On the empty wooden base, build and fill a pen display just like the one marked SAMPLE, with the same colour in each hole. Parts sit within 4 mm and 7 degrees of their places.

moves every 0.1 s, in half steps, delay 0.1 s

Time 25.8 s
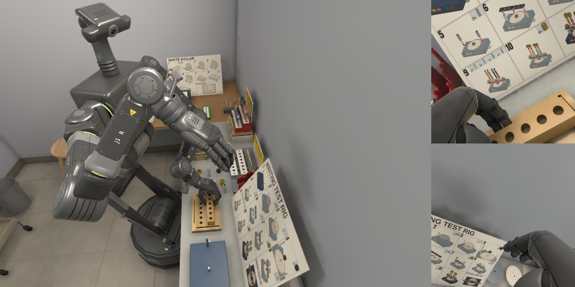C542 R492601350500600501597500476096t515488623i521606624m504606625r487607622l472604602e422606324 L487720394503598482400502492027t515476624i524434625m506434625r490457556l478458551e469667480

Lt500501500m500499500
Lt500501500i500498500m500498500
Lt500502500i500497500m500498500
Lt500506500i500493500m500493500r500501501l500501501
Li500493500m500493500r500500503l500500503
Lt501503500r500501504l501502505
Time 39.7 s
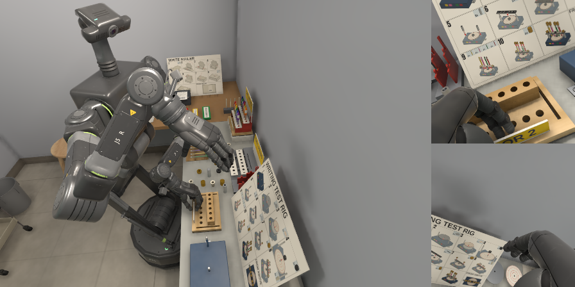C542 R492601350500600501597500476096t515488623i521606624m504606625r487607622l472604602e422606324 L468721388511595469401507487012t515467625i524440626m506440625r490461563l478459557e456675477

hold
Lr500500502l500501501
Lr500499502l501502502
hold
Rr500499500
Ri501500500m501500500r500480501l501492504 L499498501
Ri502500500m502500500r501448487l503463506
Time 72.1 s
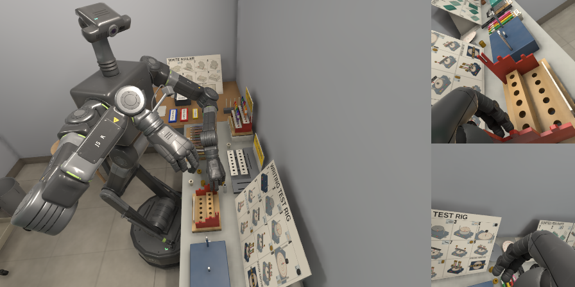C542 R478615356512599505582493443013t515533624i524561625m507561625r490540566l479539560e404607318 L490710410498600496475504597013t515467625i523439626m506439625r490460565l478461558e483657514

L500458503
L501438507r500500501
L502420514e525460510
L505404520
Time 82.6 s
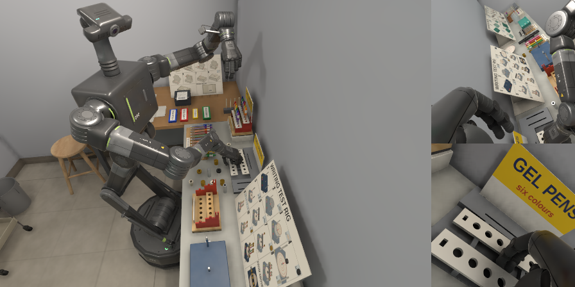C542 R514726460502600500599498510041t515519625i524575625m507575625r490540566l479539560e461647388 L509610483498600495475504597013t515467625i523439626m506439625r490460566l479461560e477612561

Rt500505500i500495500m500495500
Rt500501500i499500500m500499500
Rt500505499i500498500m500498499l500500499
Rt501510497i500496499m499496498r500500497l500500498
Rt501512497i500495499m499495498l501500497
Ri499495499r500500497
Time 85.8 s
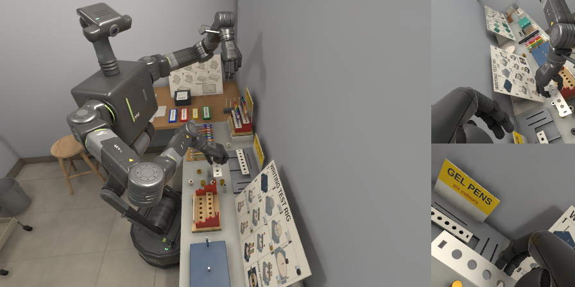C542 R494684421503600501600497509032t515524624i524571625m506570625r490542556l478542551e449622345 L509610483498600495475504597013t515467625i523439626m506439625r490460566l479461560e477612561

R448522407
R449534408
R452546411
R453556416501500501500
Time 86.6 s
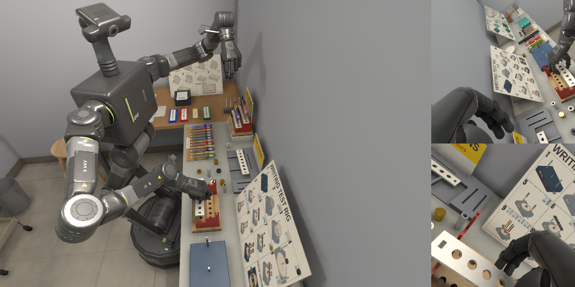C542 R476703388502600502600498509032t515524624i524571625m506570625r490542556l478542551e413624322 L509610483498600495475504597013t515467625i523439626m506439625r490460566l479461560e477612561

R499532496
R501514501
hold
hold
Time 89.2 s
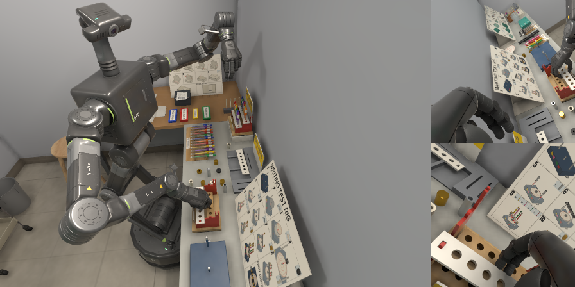C542 R476713386502600502600498509032t515524624i524570625m506570625r490542556l478542551e413629323 L509610483498600495475504597013t515467625i523439626m506439625r490460566l479461560e477611561

R500512500
hold
R497500500t501509498i500496499m500496499r500501500
Rt500503500i500499500m500499500
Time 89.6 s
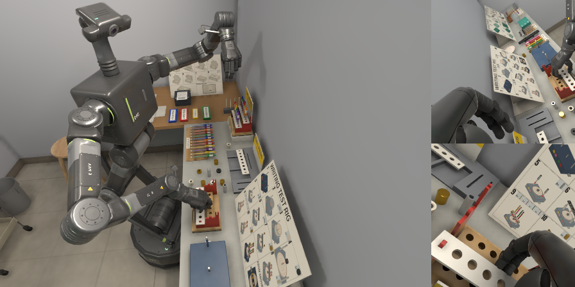C542 R476715386502600502600498509032t515524624i524570625m506570625r490542556l478542551e413630323 L509610483498600495475504597013t515467625i523439626m506439625r490460566l479461560e477611561

Rt500499500i500501500m500501500r500499500
Rt500499500i500501500m500501500r500499500
Rt500498500i500502500m500502500
Rt500498500i500503500m500502500
Rt500496500i500504500m500504500
Ri500502500m500503500r500499502l500499501
Ri500501500r500499506l501498505
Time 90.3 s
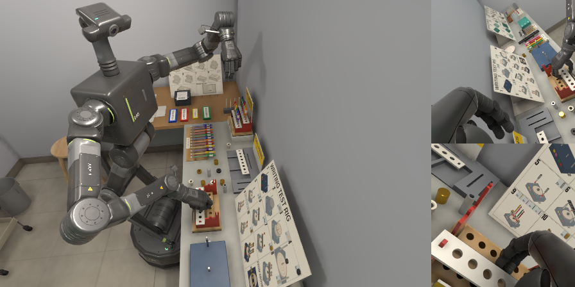C542 R476715386502600502600498509039t515520625i524575625m506574625r490542556l478542551e413630323 L509610483498600495475504597013t515467625i523439626m506439625r490460566l479461560e477611561

Rr500499505l500498504
Rl501499506
Rr500500502l500499504
Rr500500502l501499504
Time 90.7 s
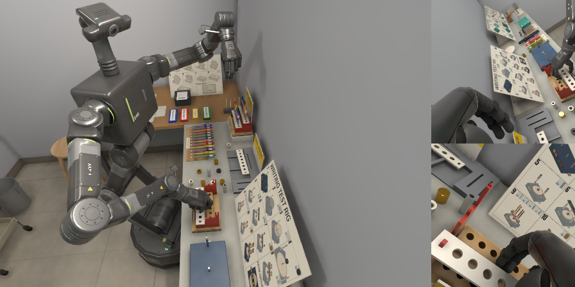C542 R476715386502600502600498509043t514518624i524576625m506576625r490541561l478540556e413630323 L509610483498600495475504597013t515467625i523439626m506439625r490460566l479461560e477611561

Rr500500502l500500502
Rr500500502
R499494501r500500502
R499478501r500500502
R500458503
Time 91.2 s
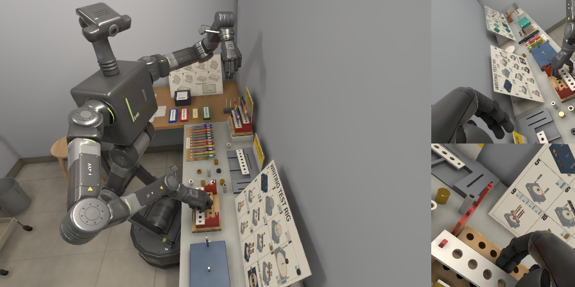C542 R476714386502600502600498509043t514518624i524576625m506576625r490540565l478539559e413630323 L509610483498600495475504597013t515467625i523439626m506439625r490460566l479461560e477611561

R512440516e514472498
R525432537e539474507
R540432558e567478520
R550434573
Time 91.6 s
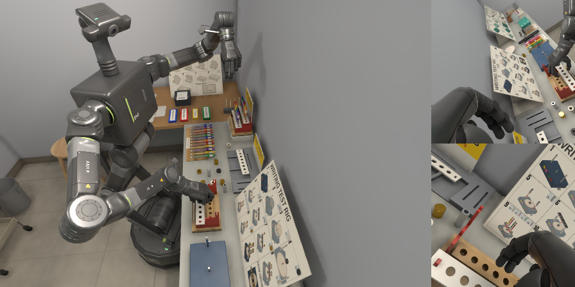C542 R478704390502600502600497509043t514518624i524576625m506576625r490540566l478539560e416626323 L509610483498600495475504597013t515467625i523439626m506439625r490460566l479461560e477611561

R556440582
R558450585
R560460586e595488562
R561470591499500499500e594492574
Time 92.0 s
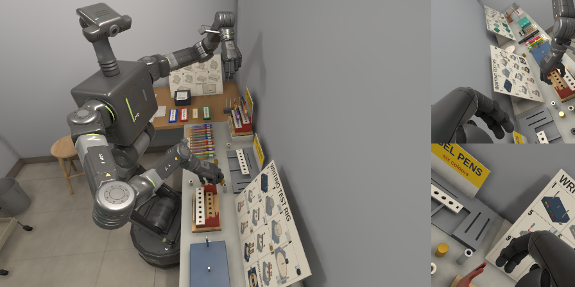C542 R490692406502600502600498509043t514518624i524576625m506576625r490540566l478539560e434623332 L509610483498600495475504597013t515467625i523439626m506439625r490460566l479461560e477612561

R562482592e587500580
R561494593e577508584
R562502592e568512590
R562512592e559514592
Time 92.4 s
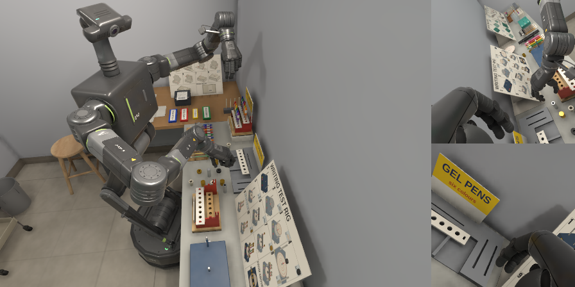C542 R503688425502600501600498509043t514518624i524576625m506576625r490540566l478539560e452623349 L509610483498600495475504597013t515467625i523439626m506439625r490460566l479461560e477612561

R560526589
R558536585
R556548579499498499500
R553554576e525536602
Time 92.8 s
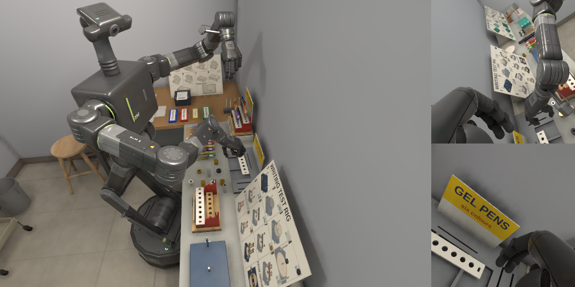C542 R516693445502600501600498509043t514518624i524576625m506576625r490540566l478539560e463627369 L509610483498600495475504597013t515467625i523439626m506439625r490460566l479461560e477611561

R546560569500500497500e513538591
R540558556e498560581
R523556531e485570552
R508546509e480558526
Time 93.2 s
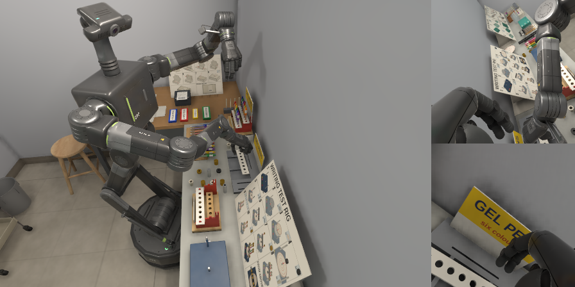C542 R526705460502600500600498510043t514518624i524576625m506576625r490540566l478539560e466636388 L509610483498600495475504597013t515467625i523439626m506439625r490460566l479461560e477611561

R499526496e487534506
hold
hold
hold
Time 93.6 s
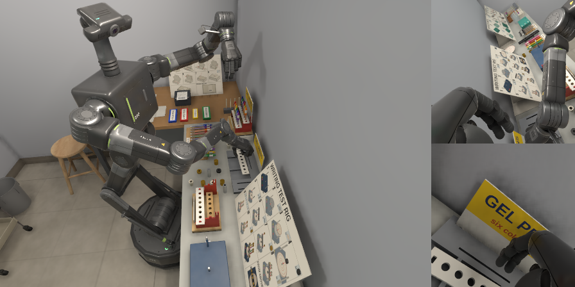C542 R527711461502600500600498510043t514518624i524576625m506576625r490540566l479539560e463644391 L509610483498600495475504597013t515467625i523439626m506439625r490460566l479461560e477612561

R501514499499498499500e493516507
R504530499499496499500e484534512
R504540499500494500500e479544516
R503542497e478540517
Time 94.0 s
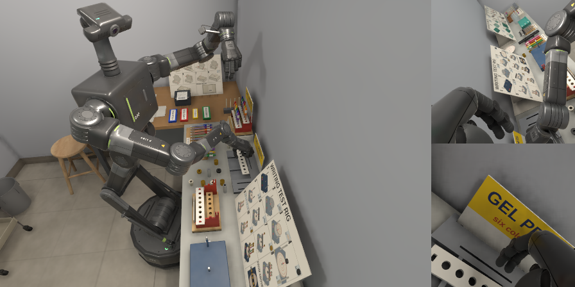C542 R528715461503600500599497511043t514518624i524576625m506576625r490540566l479539560e462647392 L509610483498600495475504597013t515467625i523439626m506439625r490460566l479461560e477611561

R502540496e484530518
R499534499
R490520498499498499500
R483508499
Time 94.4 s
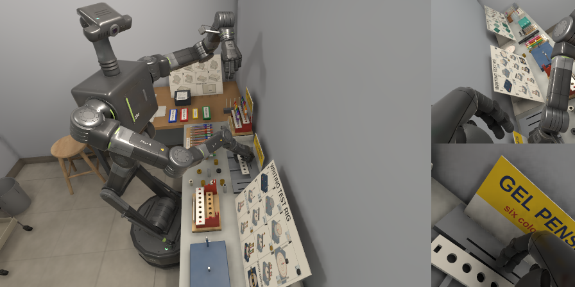C542 R529723461502600500599498513043t514518624i524576625m506576625r490540566l479539560e458654395 L509610483498600495475504597013t515467625i523439626m506439625r490460566l479461560e477611561

R483504496
R487506498
hold
R496500498
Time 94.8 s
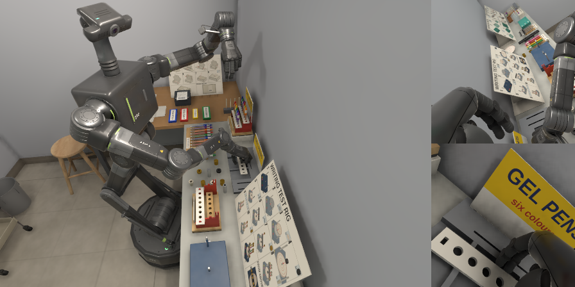C542 R526725461503600499599497514043t514518624i524576625m506576625r490540566l479539560e457655394 L509610483498600495475504597013t515467625i523439626m506439625r490460566l479461560e477611561

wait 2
R499498499
Rt501505500i500495500m500495500
hold
Rt500505500i500495500m500495500
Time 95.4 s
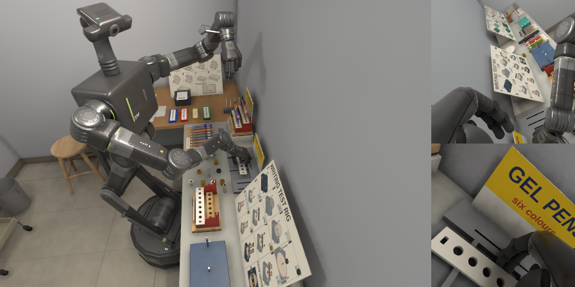C542 R526726461503600499599497514038t515520625i524573625m506573625r490540566l479539560e457656394 L509610483498600495475504597013t515467625i523439626m506439625r490460566l479461560e477611561

Rt500505500i500495500m500495500
Rt500499500i500499500m500495500
Rt500504499i500498499m500499499
Rt501509498i499497499m500498499r500500498l500500498
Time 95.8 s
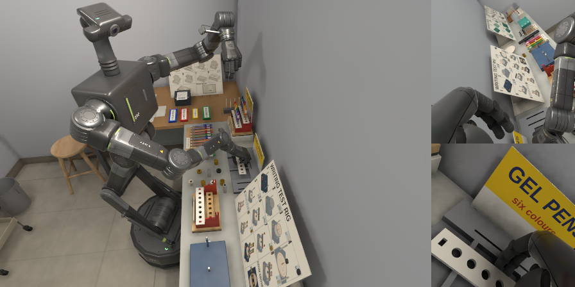C542 R526726461503600499599497514034t515521625i524570626m506569626r490540566l479539560e457656394 L509610483498600495475504597013t515467625i523439626m506439625r490460566l479461560e477611561

Rt501514497i499495499m500497498r500500497l501500497
Rm500495498
Ri499494499r500500497l501501497
R499490499r500500497
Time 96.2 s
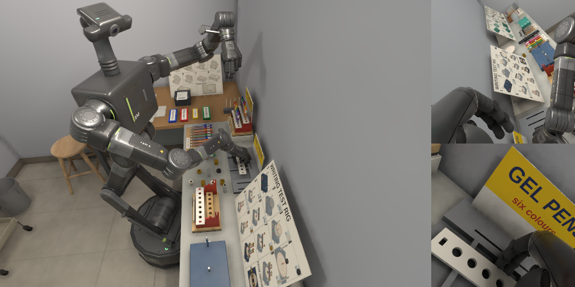C542 R526726461503600499599497514032t515523624i524570625m507570625r490540563l479539557e457656394 L509610483498600495475504597013t515467625i523439626m506439625r490460566l479461560e477611561

R499474499m499494499l500500498
R497464497i500494499r500500497l500500498
R497462497
R497470500r500501497l500501498
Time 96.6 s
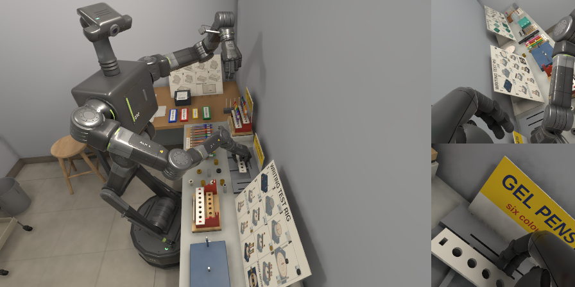C542 R526721461503600499599497514032t515523624i524570625m506569625r491540559l479540554e458654392 L509610483498600495475504597013t515467625i523439626m506439625r490460566l479461560e477611561

hold
hold
Rr499501499l500501499
hold
R496488493
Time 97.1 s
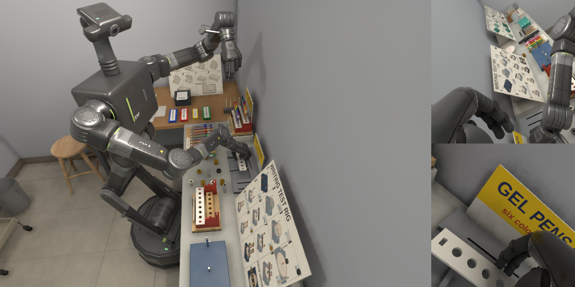C542 R526718461503600499599497514032t515523624i524570625m506569626r490542557l478542552e458653392 L509610483498600495475504597013t515467625i523439626m506439625r490460566l479461560e477611561

R489474483r500501499l500500499
R483456469
R475440458e503474441
R471426448e500466429
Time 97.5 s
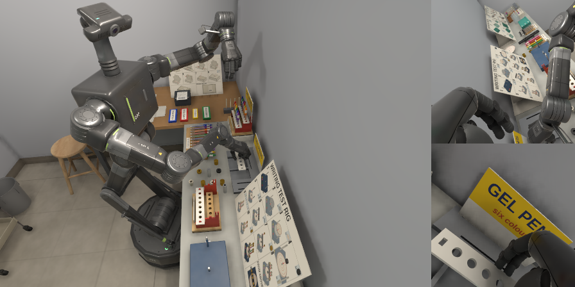C542 R524712457503600499599497514032t515523624i524570625m506569626r490543556l478542551e458652387 L509610483498600495475504597013t515467625i523439626m506439625r490460566l479461560e477611561

R469420445e496464428
R465420440501500501500e491466427
R462424435e486466426
R460436426e478468423
